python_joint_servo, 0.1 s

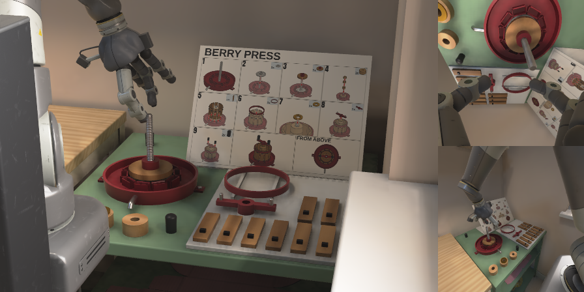R joints -29 20 -24 106 -32 62 -4, 585 -11 202, 9 -34 -94, 99 7 7, 62, tips 0 -44 168, 30 125 157, 0 41 169, -30 125 157. Torso joints 694. Base. Camera -818 -510 683, 91 22 -36, 24 -97 1
arm.servo_j([-0.514, 0.349, -0.417, 1.858, -0.566, 1.086, -0.069])
arm.gripper.move(0.062)
arm.move_thumb(0.000, -0.044, 0.168)
arm.move_index(0.030, 0.125, 0.157)
arm.move_middle(0.000, 0.041, 0.169)
arm.move_ring(-0.030, 0.125, 0.157)
torso.move(0.694)
base.move(0.000, 0.000, 0.000)

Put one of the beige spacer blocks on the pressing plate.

arm.servo_j([-0.494, 0.321, -0.451, 1.913, -0.468, 1.162, 0.107])
arm.gripper.move(0.060)
arm.move_thumb(0.000, -0.042, 0.167)
arm.move_index(0.030, 0.125, 0.156)
arm.move_middle(0.000, 0.040, 0.170)
arm.move_ring(-0.030, 0.125, 0.156)
